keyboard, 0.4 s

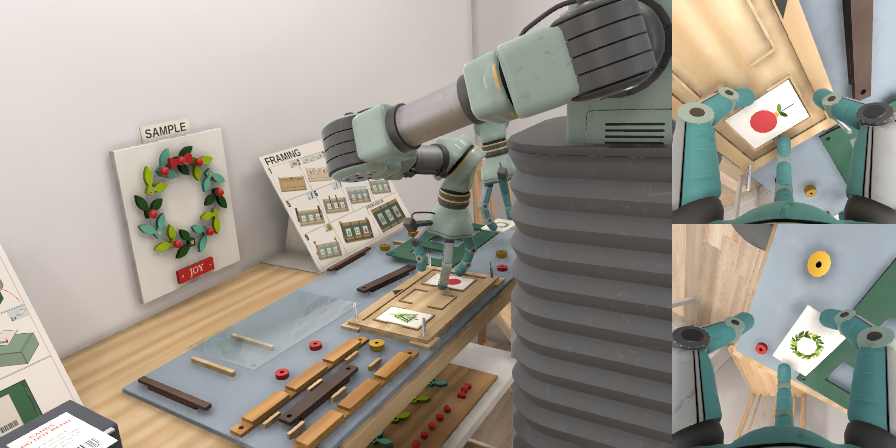R 367 414 1322, 17 97 -15, -73 23 64, 80, tips 0 -43 146, 43 25 147, -43 25 147. L 171 454 1126, -17 98 13, -79 -21 58, 70, tips 0 43 146, 37 -22 146, -37 -22 146. Base. Camera 492, -3 28 96, 100 9 0

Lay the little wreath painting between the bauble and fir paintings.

R> a13 f1 s16 i1 e5 x15 L> a15 r13 s18 k1 l1
